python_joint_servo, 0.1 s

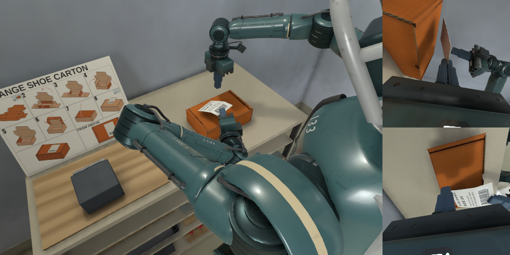R joints 97 12 -104 61 103 -83 -45, 570 -68 153, -1 0 -100, -100 -3 1, 0. L joints 88 17 -134 121 -26 -86 42, 454 -9 129, 90 -44 -8, 12 6 99, 0. Torso joints 362. Base. Camera -15 362 696, 60 -31 -73, -50 -86 -4
right.servo_j([1.701, 0.209, -1.807, 1.061, 1.795, -1.457, -0.777])
right.gripper.move(0.000)
left.servo_j([1.532, 0.289, -2.345, 2.104, -0.452, -1.503, 0.734])
left.gripper.move(0.000)
torso.move(0.362)
base.move(0.000, 0.000, 0.000)

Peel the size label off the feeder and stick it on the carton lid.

right.servo_j([1.701, 0.210, -1.807, 1.063, 1.795, -1.456, -0.777])
left.servo_j([1.465, 0.297, -2.272, 1.969, -0.586, -1.261, 0.690])
